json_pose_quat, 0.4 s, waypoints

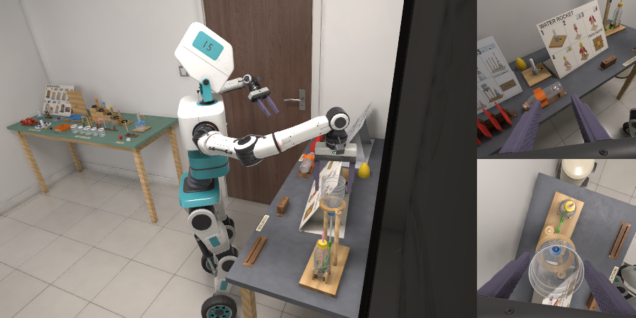R 479 -555 334, -1 1 -100, -93 37 1, 96. L 429 286 317, 41 -65 -64, -85 -53 0, 54. Base. Camera 111 -1482 987, 5 88 -47, 99 -10 -9
{"right": {"position": [0.479, -0.555, 0.334], "rotation": [0.001, 0.560, -0.828, -0.005], "gripper": 0.096}, "left": {"position": [0.429, 0.286, 0.317], "rotation": [0.205, 0.794, -0.437, 0.371], "gripper": 0.054}, "base": [0.000, 0.000, 0.000]}

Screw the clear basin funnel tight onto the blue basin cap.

{"right": {"position": [0.481, -0.545, 0.398], "rotation": [0.017, 0.563, -0.826, 0.030]}}
